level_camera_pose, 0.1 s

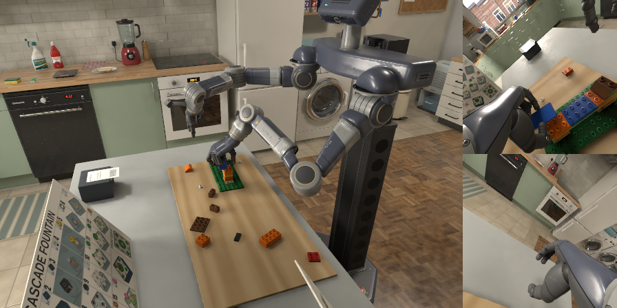R -188 570 1274, 1 100 1, -21 0 98, 50, tips 15 14 124, 24 79 126, 7 79 125, -10 40 66, -21 39 59. L -53 613 1040, 1 100 3, 98 -2 17, 16, tips 17 -25 107, 18 -66 108, 6 -45 63, -10 -42 56, -22 -42 51. Base. Camera 699, -1 47 88, 100 3 0
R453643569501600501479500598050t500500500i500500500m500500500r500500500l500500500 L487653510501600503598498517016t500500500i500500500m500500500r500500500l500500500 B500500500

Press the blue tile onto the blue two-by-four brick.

R453642568t500499500l500500499 L487653522501600504598498520001t500491496i502511495l501500500
